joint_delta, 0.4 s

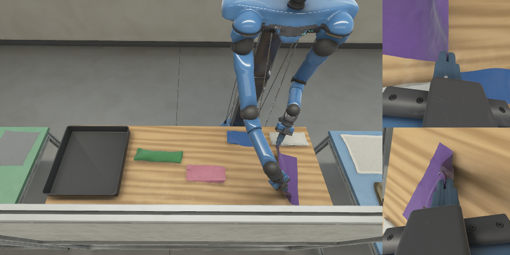R joints -14 40 48 31 -69 -21, 687 46 120, 20 55 -81, 52 -76 -39, 2. L joints -25 -23 128 -2 -67 11, 398 77 120, 57 -23 -79, -27 -96 8, 2. Torso joints 786. Base. Camera 1029 -481 1278, -54 0 -84, -1 100 1

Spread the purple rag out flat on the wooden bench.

R513470517463524364501 L398538435418495656498 B500500500
